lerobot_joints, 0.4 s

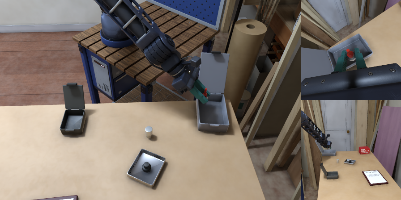R joints -13 40 63 121 20 4 108, 353 594 102, -26 71 -66, 94 34 0, 22. Camera 926 868 718, -51 -47 -72, -68 74 0
{"j1.pos": -13.2, "j2.pos": 40.4, "j3.pos": 62.8, "j4.pos": 120.8, "j5.pos": 20.3, "j6.pos": 3.6, "j7.pos": 107.9, "grip.pos": 20}

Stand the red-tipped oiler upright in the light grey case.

{"j1.pos": -19.1, "j2.pos": 44.3, "j3.pos": 60.1, "j4.pos": 117.1, "j5.pos": 18.1, "j6.pos": 6.4, "j7.pos": 105.0, "grip.pos": 13}
